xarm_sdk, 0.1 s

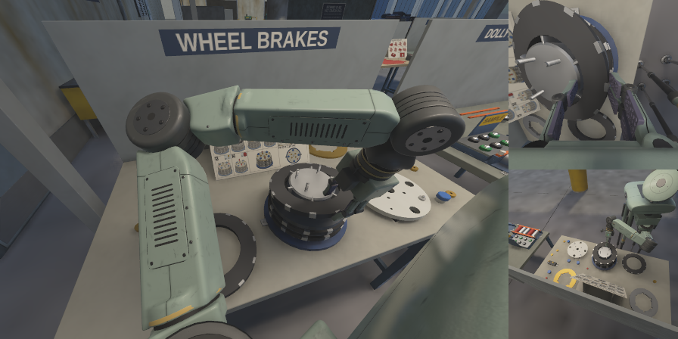R 350 -372 166, 25 -8 -96, -92 28 -26, 52. Base. Head -34 40. Camera 225 -47 508, 63 -43 -64, -56 -83 0
arm.set_servo_cartesian([350.1, -371.9, 165.8, -164.6, -0.4, -106.8])
arm.set_gripper_position(369)
base.move(0.0, 0.0, 0.0)
head.move(-34.3, 40.0)

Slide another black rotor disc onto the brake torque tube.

arm.set_servo_cartesian([349.6, -370.9, 163.3, -156.0, -0.2, -106.5])
arm.set_gripper_position(222)
